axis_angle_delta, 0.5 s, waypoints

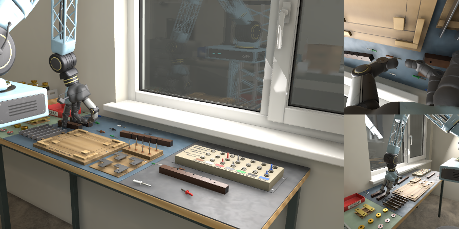R 578 156 47, 20 -27 -94, 2 96 -27, 15, tips 0 -20 158, 30 125 157, 0 18 160, -30 124 157. Camera -449 -945 509, 80 53 -27, 55 -83 2

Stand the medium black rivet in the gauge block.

position: 0.1 2.4 0.1; rotation: -0.99 -0.10 -0.03 0.4; gripper: 1.5; thumb: 0.0 0.0 0.0; index: 0.0 0.0 0.0; middle: 0.0 0.0 0.0; ring: 0.0 0.0 0.0
